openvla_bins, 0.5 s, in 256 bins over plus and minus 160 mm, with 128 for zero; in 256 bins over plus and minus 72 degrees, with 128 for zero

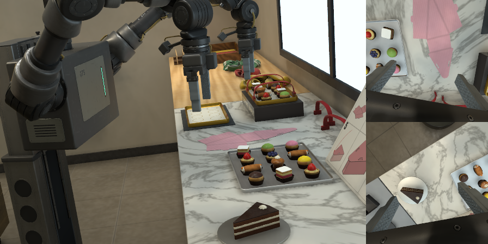R 46 -53 1236, 11 96 27, 24 -29 93, 110. L 229 -171 1745, 11 96 27, 24 -29 93, 110. Base. Camera 584, -11 -96 -27

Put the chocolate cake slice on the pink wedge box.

128 128 128 128 128 128 255 128 128 128 128 128 128 255 182 125 116
